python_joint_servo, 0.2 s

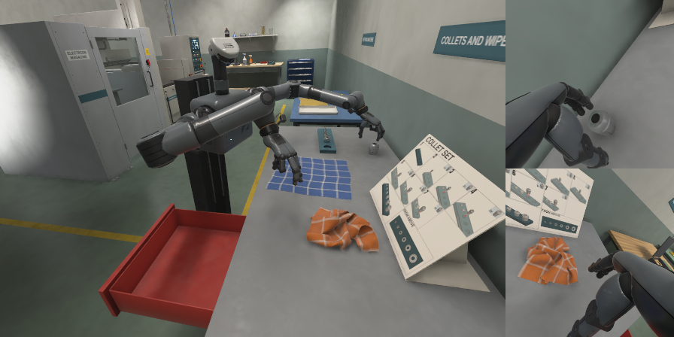R joints 43 87 -21 128 -114 96 -105, 470 -249 1039, 3 -1 -100, 88 -47 3, 96, tips 17 -13 122, 29 106 123, 6 107 125, -13 40 67. L joints 56 84 -61 86 86 -44 13, 669 464 944, 3 -1 -100, -100 8 -3, 72, tips 17 -3 124, 28 -91 125, 6 -91 125, -13 -40 67. Torso joints 607. Base. Camera 726 -881 1430, -46 75 -48, 87 50 -5
right.servo_j([0.750, 1.518, -0.359, 2.231, -1.995, 1.677, -1.840])
right.gripper.move(0.096)
right.move_thumb(0.017, -0.013, 0.122)
right.move_index(0.029, 0.106, 0.123)
right.move_middle(0.006, 0.107, 0.125)
right.move_ring(-0.013, 0.040, 0.067)
left.servo_j([0.976, 1.469, -1.062, 1.494, 1.502, -0.766, 0.232])
left.gripper.move(0.072)
left.move_thumb(0.017, -0.003, 0.124)
left.move_index(0.028, -0.091, 0.125)
left.move_middle(0.006, -0.091, 0.125)
left.move_ring(-0.013, -0.040, 0.067)
torso.move(0.607)
base.move(0.000, 0.000, 0.000)

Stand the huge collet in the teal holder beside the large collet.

right.servo_j([0.752, 1.518, -0.358, 2.232, -1.993, 1.680, -1.840])
left.servo_j([1.039, 1.389, -1.102, 1.406, 1.426, -0.787, 0.312])
left.move_thumb(0.017, -0.002, 0.124)
left.move_index(0.027, -0.091, 0.125)
left.move_ring(-0.013, -0.041, 0.066)
torso.move(0.606)
